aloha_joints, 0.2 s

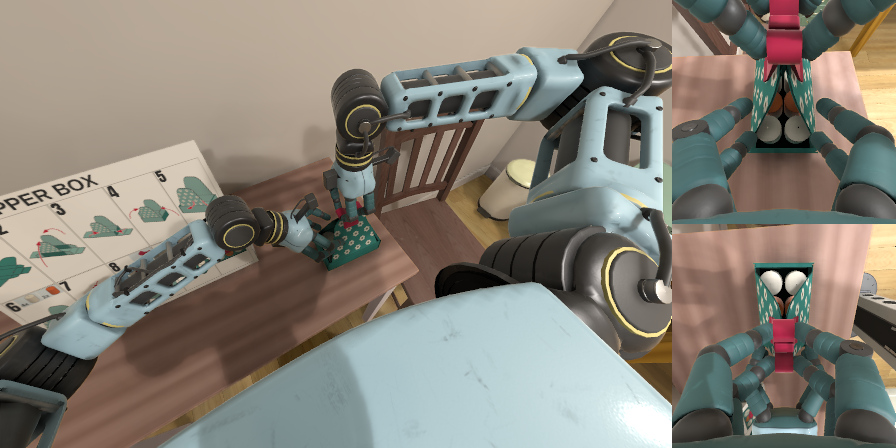R joints 113 63 -107 134 -80 86 71, 349 -198 172, 0 0 -100, -100 5 0, 13, tips 18 -14 130, 19 14 130, -19 14 130, -19 -14 130. L joints 55 21 -75 111 70 -57 77, 351 -144 106, -4 -72 -69, -100 5 1, 56, tips 19 37 131, 19 -36 131, -19 -36 131, -19 36 131. Torso joints 669. Base. Head -29 57. Camera 114 -35 555, 47 -26 -84, -48 -88 0
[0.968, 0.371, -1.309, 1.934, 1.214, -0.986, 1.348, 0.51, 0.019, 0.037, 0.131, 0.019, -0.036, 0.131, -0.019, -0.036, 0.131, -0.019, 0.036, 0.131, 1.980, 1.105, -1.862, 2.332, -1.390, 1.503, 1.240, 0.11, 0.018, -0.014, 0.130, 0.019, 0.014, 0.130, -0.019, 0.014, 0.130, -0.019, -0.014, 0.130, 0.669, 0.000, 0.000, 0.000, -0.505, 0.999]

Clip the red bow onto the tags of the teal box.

[0.968, 0.371, -1.309, 1.934, 1.215, -0.987, 1.348, 0.89, 0.019, 0.058, 0.131, 0.019, -0.058, 0.131, -0.019, -0.058, 0.131, -0.019, 0.058, 0.131, 1.981, 1.105, -1.862, 2.330, -1.388, 1.505, 1.238, 0.00, 0.018, -0.013, 0.129, 0.019, 0.012, 0.129, -0.019, 0.012, 0.129, -0.019, -0.012, 0.129, 0.669, 0.000, 0.000, 0.000, -0.504, 0.999]
